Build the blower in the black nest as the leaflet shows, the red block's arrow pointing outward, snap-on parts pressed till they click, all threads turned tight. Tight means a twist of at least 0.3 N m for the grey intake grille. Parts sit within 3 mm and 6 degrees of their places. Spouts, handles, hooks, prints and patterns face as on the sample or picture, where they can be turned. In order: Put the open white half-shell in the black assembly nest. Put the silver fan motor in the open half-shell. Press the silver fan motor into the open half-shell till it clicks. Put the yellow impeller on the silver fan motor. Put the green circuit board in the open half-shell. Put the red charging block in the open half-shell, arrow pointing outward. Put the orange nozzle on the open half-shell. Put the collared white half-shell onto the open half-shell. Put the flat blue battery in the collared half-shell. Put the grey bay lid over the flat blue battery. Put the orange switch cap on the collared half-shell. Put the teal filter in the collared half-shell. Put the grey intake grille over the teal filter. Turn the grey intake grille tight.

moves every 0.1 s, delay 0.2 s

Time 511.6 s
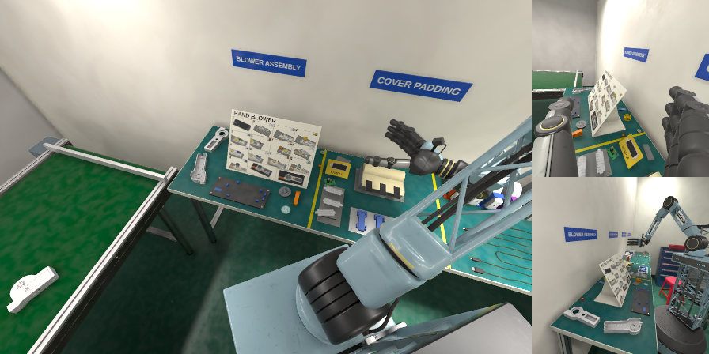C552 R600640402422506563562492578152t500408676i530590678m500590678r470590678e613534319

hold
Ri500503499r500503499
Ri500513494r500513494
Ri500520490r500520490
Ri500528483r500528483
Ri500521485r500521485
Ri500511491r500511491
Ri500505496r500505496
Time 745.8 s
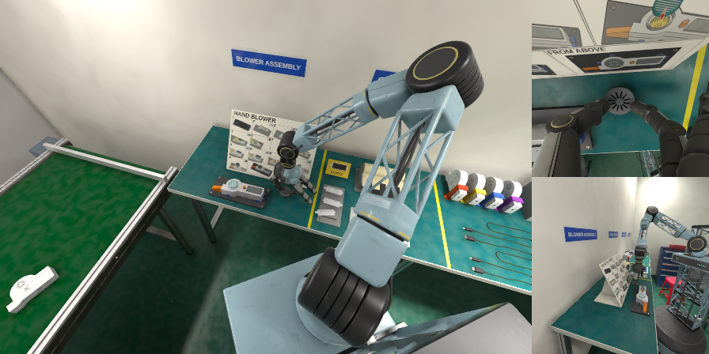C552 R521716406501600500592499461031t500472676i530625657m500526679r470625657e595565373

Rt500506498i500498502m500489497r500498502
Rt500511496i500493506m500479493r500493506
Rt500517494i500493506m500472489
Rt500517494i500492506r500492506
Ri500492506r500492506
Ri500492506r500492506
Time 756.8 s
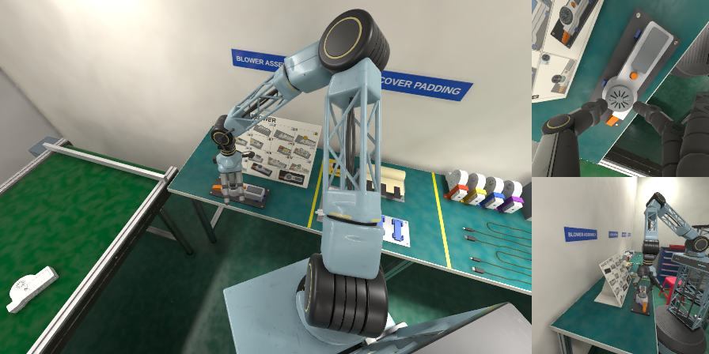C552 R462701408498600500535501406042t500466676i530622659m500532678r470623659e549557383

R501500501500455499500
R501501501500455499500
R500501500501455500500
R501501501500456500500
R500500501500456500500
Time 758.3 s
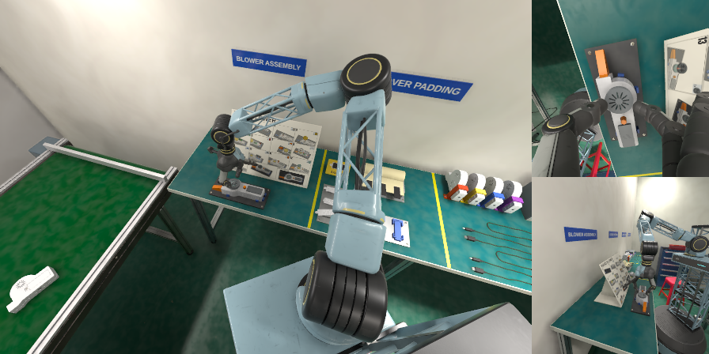C552 R461702409500600499528501596042t500466676i530622659m500532678r470622659e565582394

R499500499500465499500
R500501500500475499500
R499500500500488500500
hold
R501500500500500500500
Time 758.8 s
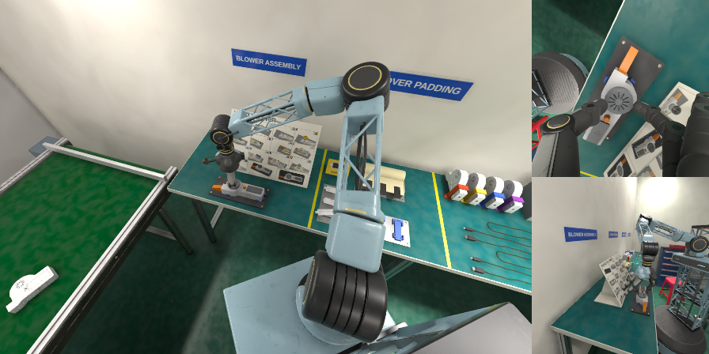C552 R461701409500600500476500597042t500466676i530622659m500532678r470622659e566586395

hold
R500500500
hold
R500500500
R501501500
R502502500
R501503500
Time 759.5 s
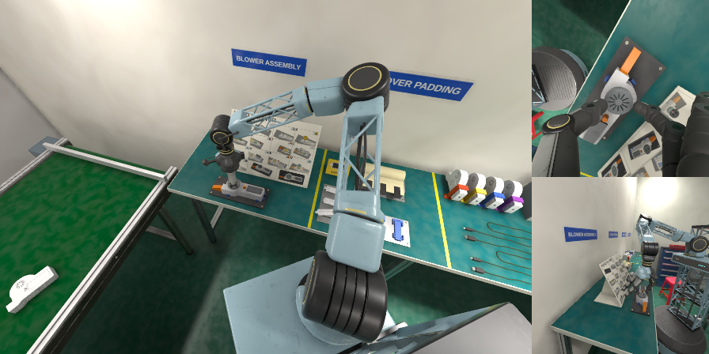C552 R461702409500600500475500597042t500466676i530622659m500532678r470622659e567586395

R501504500
R500504500
R500504500
R500504500
R500505500
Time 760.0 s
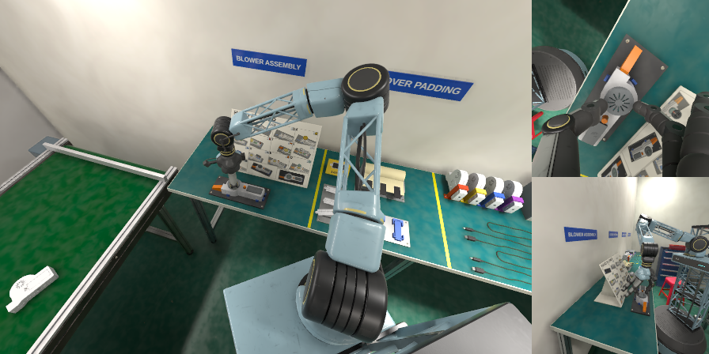C552 R462703409500600500475500597042t500466676i530622659m500532678r470622659e567587395

R500499500
Rt500499501
hold
hold
hold
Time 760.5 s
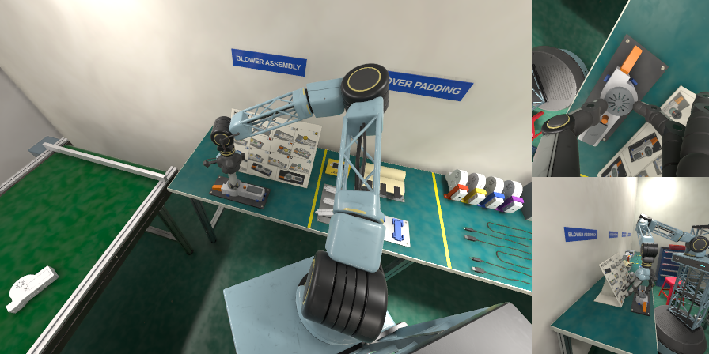C552 R462703409500600500475500597042t500466676i530622659m500532678r470622659e567587395

Rt500499500
R500500501t500504500i500503498m500496500r500502498
Rt500505500m500494500
Rt500505500
Rt500506500m500494500
Rm500493499
Rt500507499m500493499
Rt500507499m500492499
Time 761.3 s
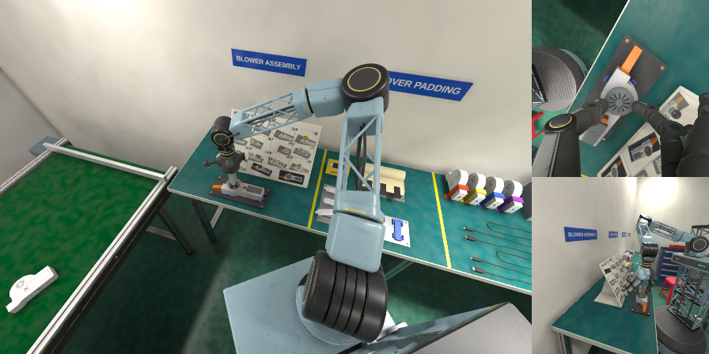C552 R462703409500600500475500597037t500469677i530624657m500529679r470621660e567587395

Rt500506499m500497499
Rt500504499m500494498
Rt500510497i500495505m500484495r500500499
Rt500516494i500493506m500475491r500496503
Rt500518493i500493506m500472489r500493505
Ri500490508r500494504
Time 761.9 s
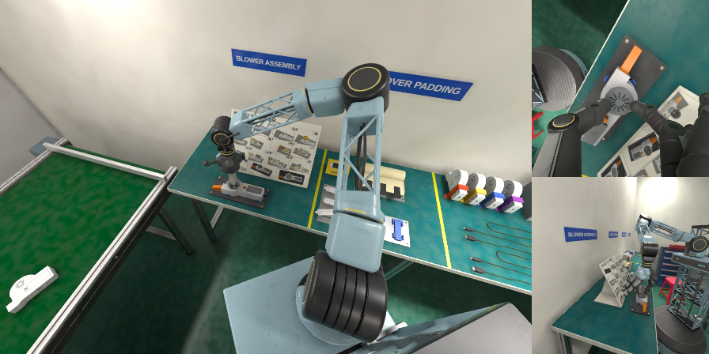C552 R461703410500600500475500597031t500473676i530623659m500527679r470619662e567587395

Ri500493505r500497502
Rr500499500
hold
Ri500500499r500502498
hold
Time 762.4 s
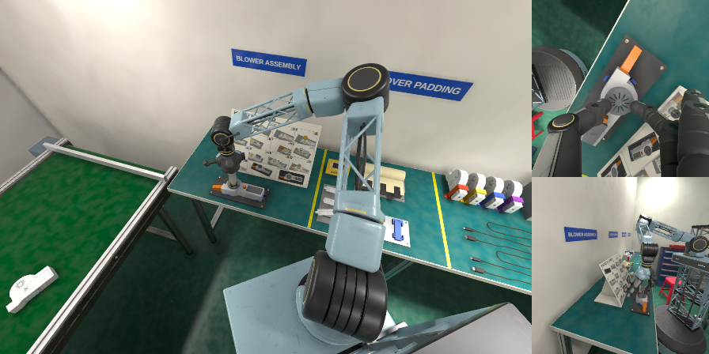C552 R461703410500600500475500597031t500473676i530606671m500527679r470604673e567587395

hold
R500502500500510500500
R501502500500520500500
R501503500500532500500
R501503500500539500500
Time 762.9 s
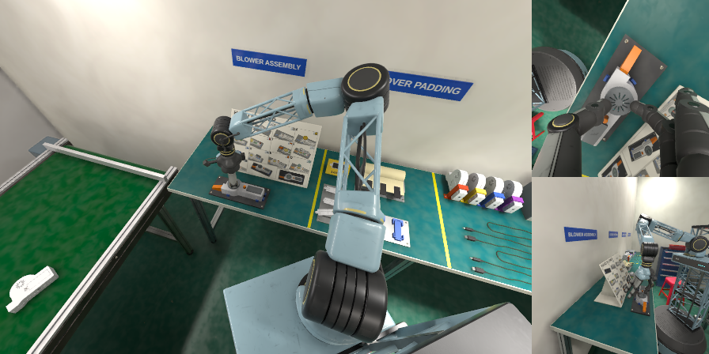C552 R462703410500600500488500599031t500473676i530602674m500527679r470602674e566586395

R501503500500544500500
R501503500500545500500e496492498
R501503499500546500500
R501503499501546500500
R501503499501546500500
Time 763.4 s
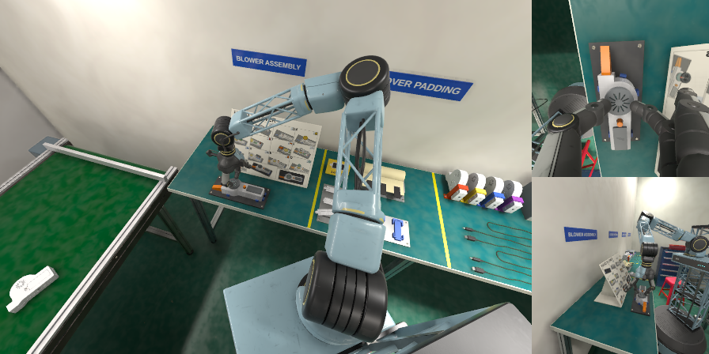C552 R462703409500600500551500586031t500473676i530602674m500527679r470602674e564580394

R501503499500545500500
R501503499500545500500
R501503499500546500500
R501503499500546500500
R501503499500546500500e491488496
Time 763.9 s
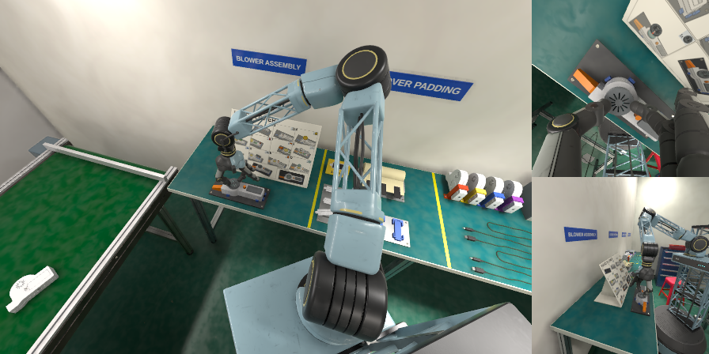C552 R462703409500600500597500523031t500472676i530602674m500527678r470602674e559572391

R500503499500546500500
R500503499500546500500
R500503499500546500500
R500503499500546500500
R500503499501546500500
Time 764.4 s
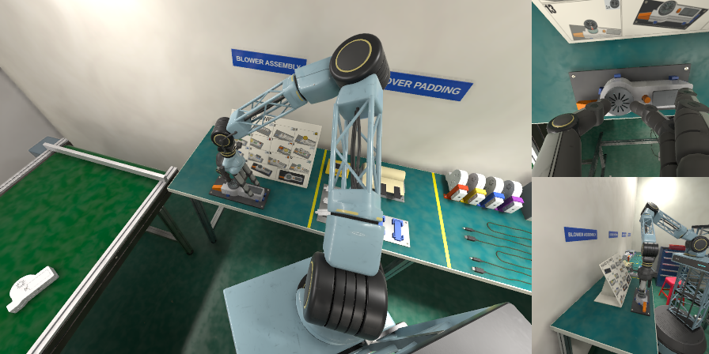C552 R462703408500600500584500446031t500472676i530602674m500526678r470602674e553565388

R500503499501547500500
R500503499500548501500
R500503500500548501500
R499503500500548500500
R499503500500549500500
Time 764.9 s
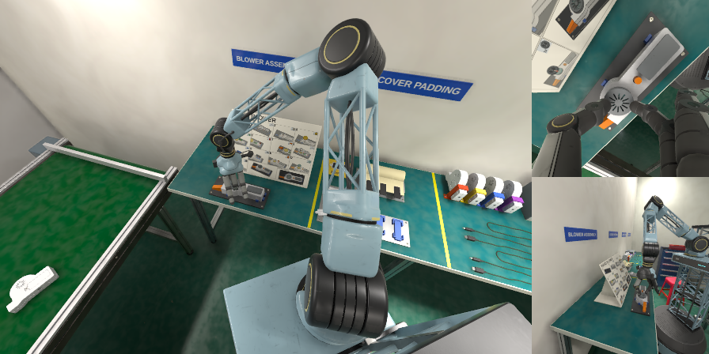C552 R462704408499600499509500400031t500472676i530602674m500526678r470602674e545557384

R499503500501550500500e479487490
R499503500501550500500
R499503500500550500500
R499503501500551500500
R499503501500552500500
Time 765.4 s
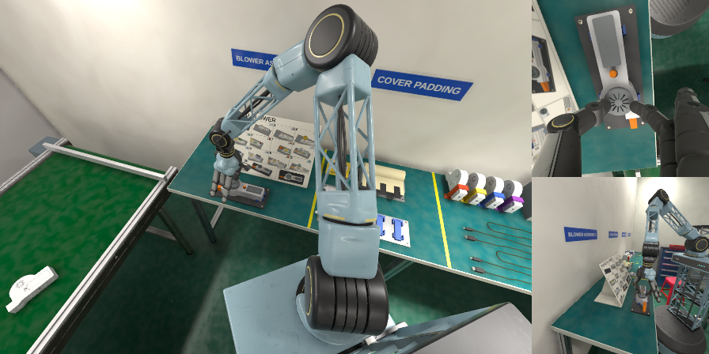C552 R461703408500600500430500428031t500472676i530602674m500526678r470602674e535549378

R499503501500553500500
R500503501500550500500
R500503500500540500500
R500503500500528500500
R500502500500515500500
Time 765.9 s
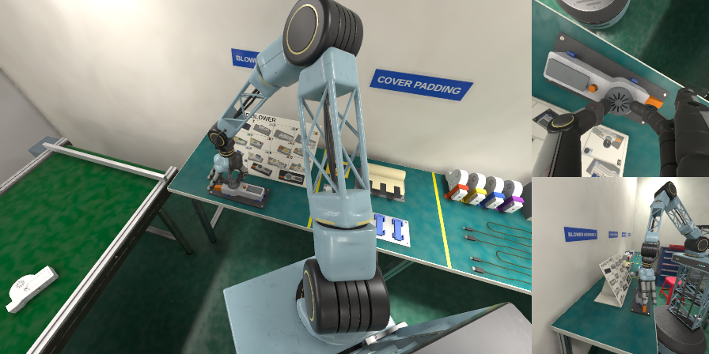C552 R461704409500600500400500500031t500472676i530602674m500526678r470602674e523543372

hold
hold
R499498499i500503498m500473490r500503498
R499493499500498500500t500515495i500508495m500478492r500508495
R500491499500491500500t500505498i500515489m500490497r500516489
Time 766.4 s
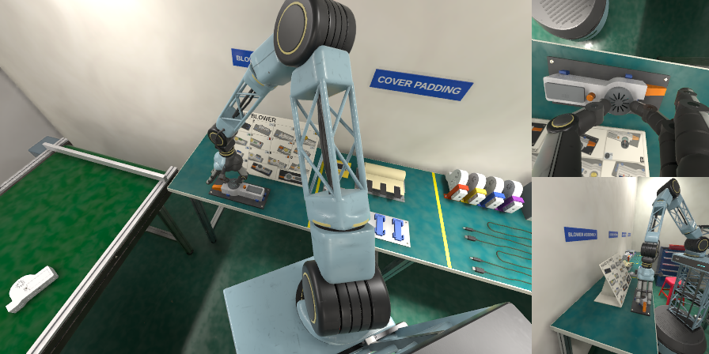C552 R461703409500600500402500519031t500472676i530602674m500526678r470602674e521542371

R501492500500481500500t500496499i500515489m500503499
R501497500500468500500t500494500i500517486m500506500r500517487
R500500499500458500500t500494500i500516487m500508500
R500501498500453499500m500505500r500508493
R501500499500452499500t500498500i500507494
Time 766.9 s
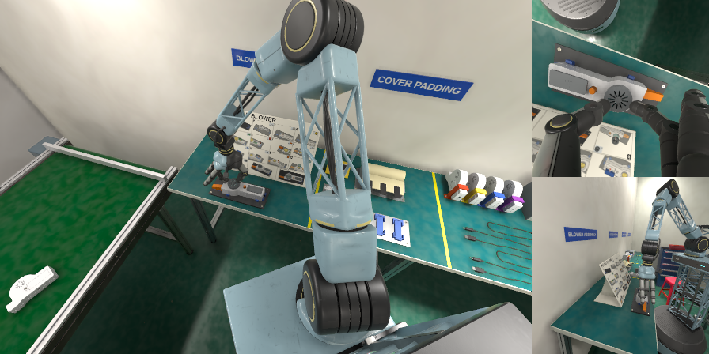C552 R461701409500600500403500477039t500468676i530617663m500530678r470620661e528543373

R501500499500452499500i500502498r500504496
R502501499500453500500
R501501499499453500500
R502501500499452500500i500502498r500504496
R501501500500452500500i500503497
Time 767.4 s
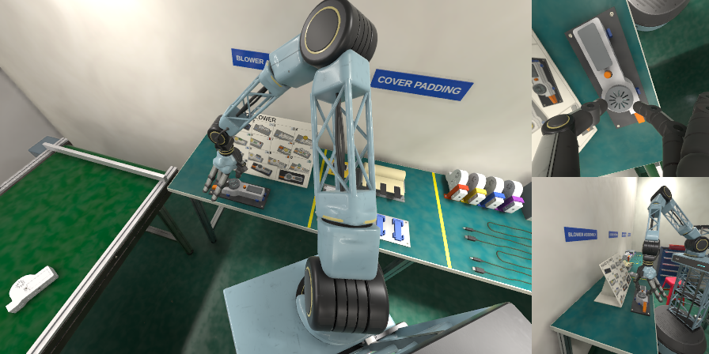C552 R461701408500600500446500416043t500466676i530623659m500532678r470622660e538549379

R501501500500452500500e521517512
R501500500500452499500r500503497
R502501500500452499500i500504496
R501501500500453500500
R501501500500455500500
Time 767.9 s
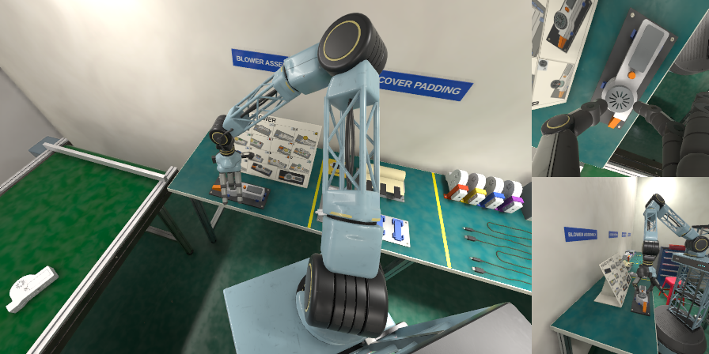C552 R462701408501600500528500404043t500466676i530622660m500532678r470622660e548558384

R501500501500462500500
R501500501500472500500r500503497
R500500500500484500500
R500501500
Rr500503497
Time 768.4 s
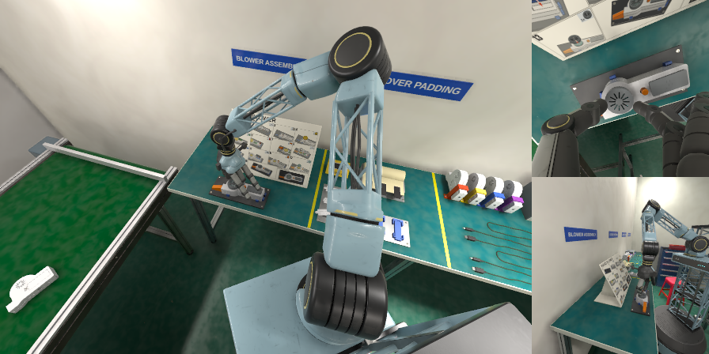C552 R462701408500600500581500442043t500466676i530622659m500532678r470621661e554564387

hold
Rr500503497
Rr500503497
Rr500503497
R500500498r500506494e501503501
R499501496
R499503497
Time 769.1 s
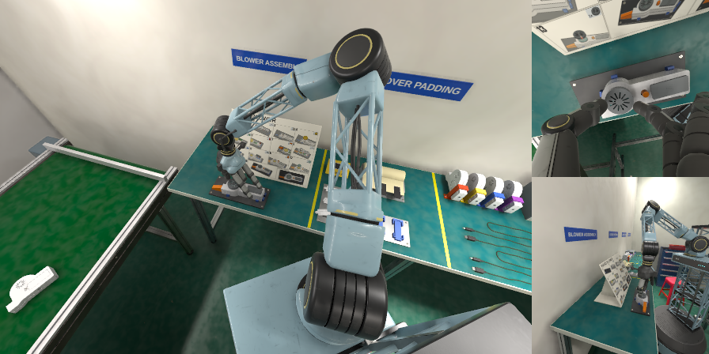C552 R462702408500600500583500443043t500466676i530622659m500532678r470617663e554565388

R500504499
R500504500
R500504500
R500504500
R500504500
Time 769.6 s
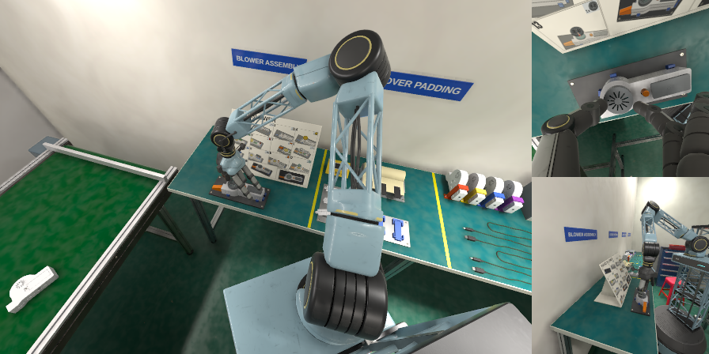C552 R462703407500600500582500443043t500466676i530622659m500532678r470619662e554566388

R500504500
R500500500
hold
hold
hold
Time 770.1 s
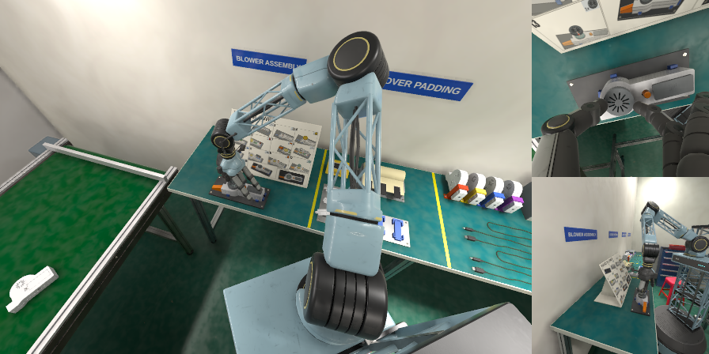C552 R462704408500600500582500443043t500466676i530622659m500532678r470619662e554566388

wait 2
Rt500499501i500503498
Rt500503500m500497500
R500500499t500504500m500496500
Rt500505500
Rt500505500m500496500
R501500500t500505500m500496501
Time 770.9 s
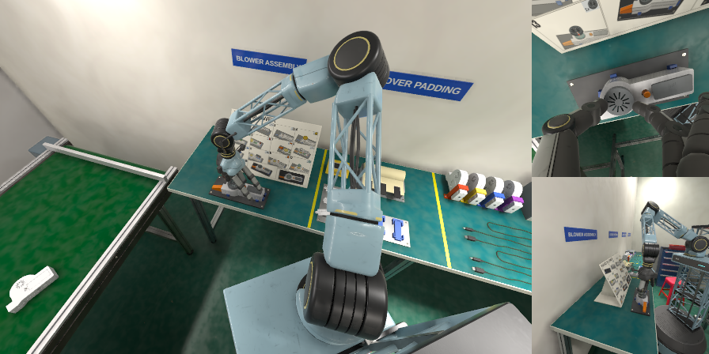C552 R462704407500600500582500443038t500467676i530624657m500529678r470619662e554566388

Rt500506500
Rt500506499m500495500
Rt500506500m500494500
Rt500506499m500493499
Rt500501499
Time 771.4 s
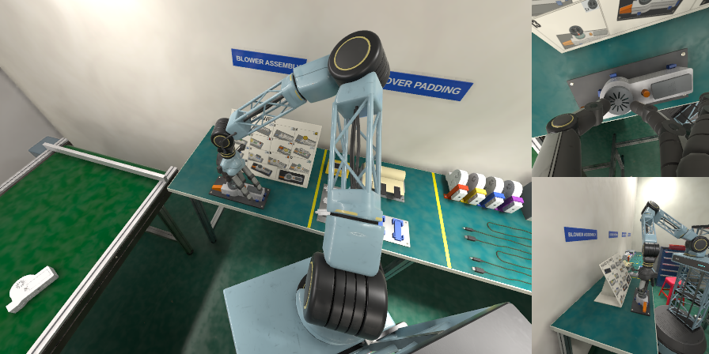C552 R462703407500600500582500443031t500471676i530625657m500526679r470619662e554566388

Rt500501499m500492499
hold
hold
Rt500501500m500492499
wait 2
Rm500492499
Rt500502499m500492499
hold
Rm500491498
Rt500502499
hold
Rt500505499m500491497
Rt500511497i500495505m500482493r500503498
Rt500517495i500493506m500473489r500499501
Rt500519494i500493506m500471487r500495504
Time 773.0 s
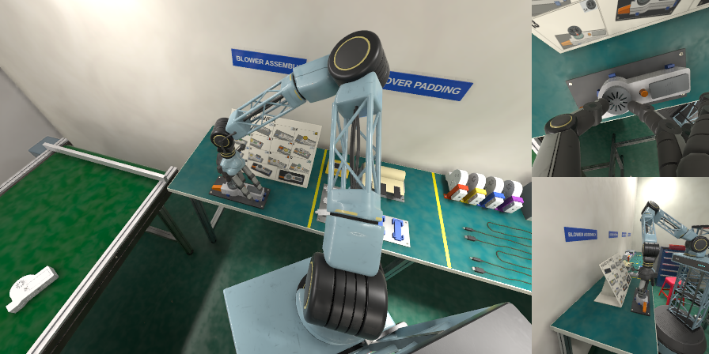C552 R462703407501600500582499443030t500469676i530624658m500523679r470619662e554566388

Ri500490508r500492506
Ri500493505r500492506
Rr500494504
Ri500497502r500494504
hold
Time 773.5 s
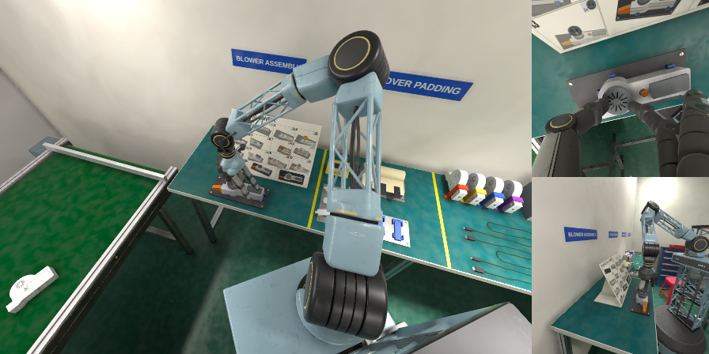C552 R462703407501600500582499443030t500469676i530608670m500523679r470611668e554566388

Rr500495503
hold
hold
R499502501500510500500i500502499r500497502
R499503500500521500500
R498503500501533500500
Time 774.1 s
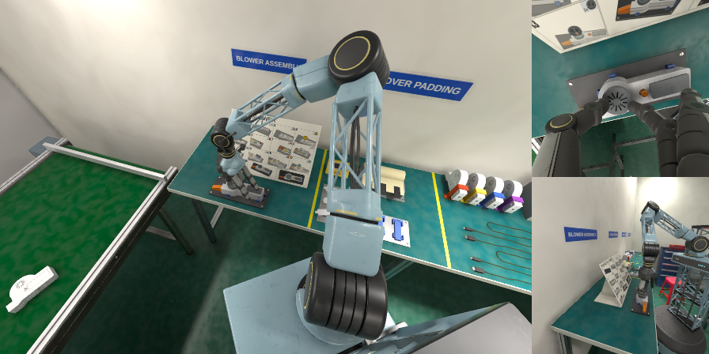C552 R462703407501600499580499440030t500469676i530606672m500523679r470604672e553565388

R498503500501541501500r500500499
R499503501501542501500
R499503501500537501500r500499500
R500503501500529500500r500495502
R500503501500522500500
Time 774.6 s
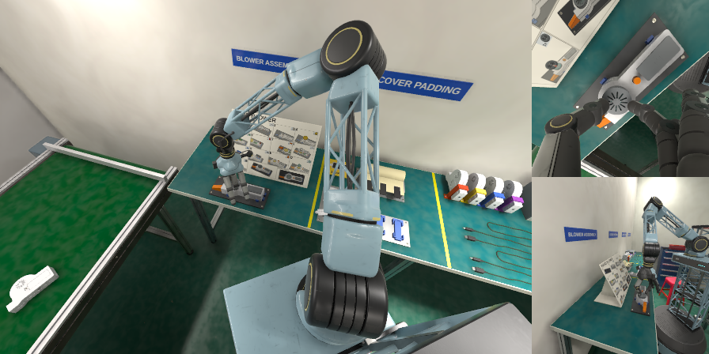C552 R461703407500600499529499404030t500469676i530608670m500522679r470602673e547559385

R500503501500517500500r500495502
R501503501500516500500r500496502
R501503500501515500500
R501503500501515500500
R501503501500516500500
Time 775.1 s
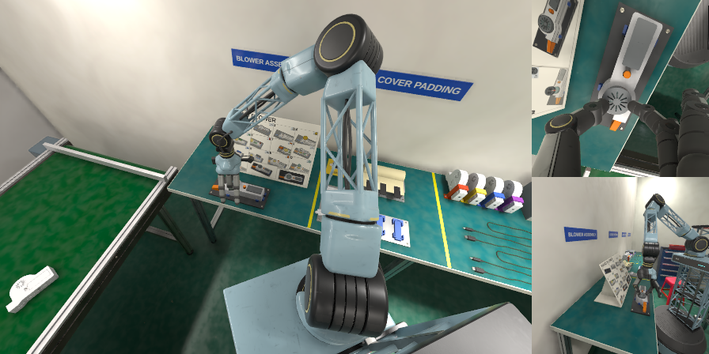C552 R461703407500600500494500400030t500469676i530608670m500522679r470595676e543556383

R501503501500516500500
R501503501500516499500
R501503500500516499500e495498499
R501503500500516500500
R501503500500515500500
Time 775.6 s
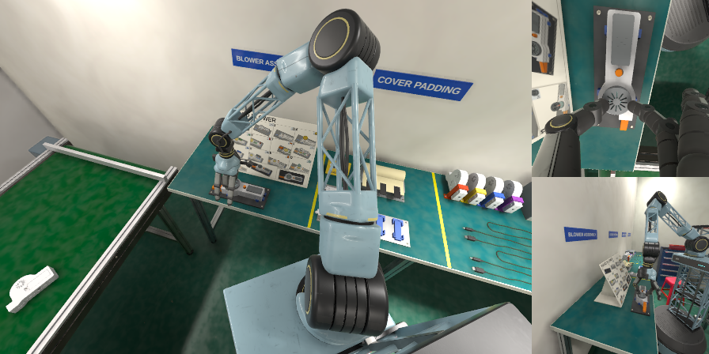C552 R461703407500600499470499405030t500469676i530608670m500522679r470594676e540553382

R501503500500515500500
R502503500500516500500
R502503500500516500500
R502503500500516499500
R502503500500515499500
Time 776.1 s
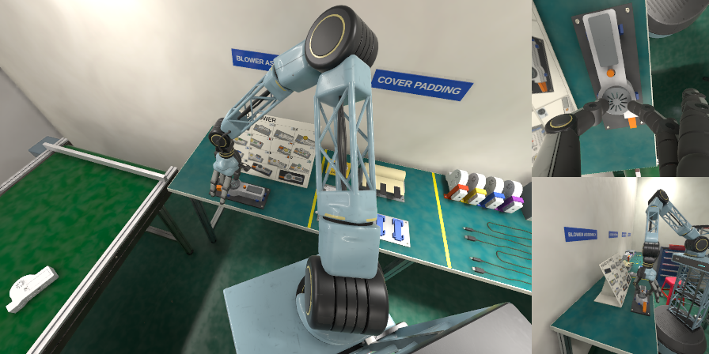C552 R460704408499600500443499418030t500469676i530608670m500522679r470594676e537551380

R502502499500516500500
R502502499500516500500
R502502499499516499500
R502502500499516499500
R502502500500516500500
